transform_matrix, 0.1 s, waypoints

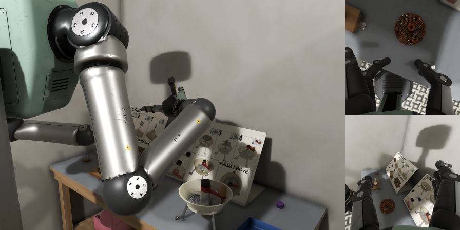R 433 -261 409, 76 64 -7, 64 -72 26, 126, tips 0 -75 145, 23 74 147, 0 74 147, -23 74 147. L 416 -99 110, 45 -1 -89, -4 -100 -1, 49, tips 0 34 145, 23 -98 133, 0 -33 147, -23 -102 129. Base. Camera -503 -610 621, 92 31 -25, 32 -95 0
right matrix: -0.119 0.638 0.761 0.433 0.245 -0.724 0.645 -0.261 0.962 0.263 -0.071 0.409; gripper: 0.126; thumb: 0.000 -0.075 0.145; index: 0.023 0.074 0.147; middle: 0.000 0.074 0.147; ring: -0.023 0.074 0.147
left matrix: 0.892 -0.044 0.449 0.416 -0.045 -0.999 -0.008 -0.099 0.449 -0.014 -0.893 0.110; gripper: 0.049; thumb: 0.000 0.034 0.145; index: 0.023 -0.098 0.133; middle: 0.000 -0.033 0.147; ring: -0.023 -0.102 0.129
base: 0.000 0.000 0.000

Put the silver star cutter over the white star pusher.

right matrix: -0.119 0.637 0.761 0.433 0.246 -0.724 0.645 -0.261 0.962 0.264 -0.070 0.409
left matrix: 0.868 -0.220 0.446 0.381 -0.198 -0.976 -0.096 -0.156 0.456 -0.005 -0.890 0.087; index: 0.023 -0.101 0.130; ring: -0.023 -0.103 0.129
